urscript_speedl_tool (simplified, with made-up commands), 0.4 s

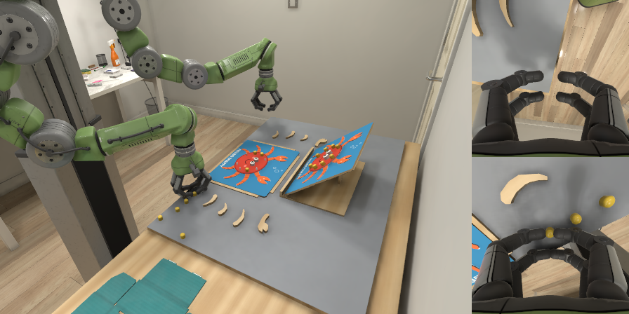R -172 569 719, 0 100 0, -88 0 -48, 8, tips 18 -13 130, 18 12 130, -18 6 129, -18 -6 130. L 104 505 1197, 1 100 0, -93 1 37, 19, tips 18 17 131, 18 -17 131, -18 -17 130, -18 17 130. Base. Camera 580, -3 53 85, 100 6 0

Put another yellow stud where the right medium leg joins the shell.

right: speedl(in_tool([-0.003, -0.006, -0.030, 0.00, 0.00, 0.00]), a=5)
right: rq_move(255)
right: set_thumb([0.000, 0.003, 0.000])
right: set_index([0.000, -0.004, -0.001])
right: set_middle([0.000, -0.003, -0.002])
right: set_ring([0.000, 0.000, 0.000])
left: speedl(in_tool([0.000, 0.000, 0.000, 0.00, 0.00, 0.00]), a=5)
left: rq_move(217)
left: set_thumb([0.000, 0.000, 0.000])
left: set_index([0.000, 0.000, 0.000])
left: set_middle([0.000, 0.000, 0.000])
left: set_ring([0.000, 0.000, 0.000])
set_base([0.000, 0.000, 0.000])
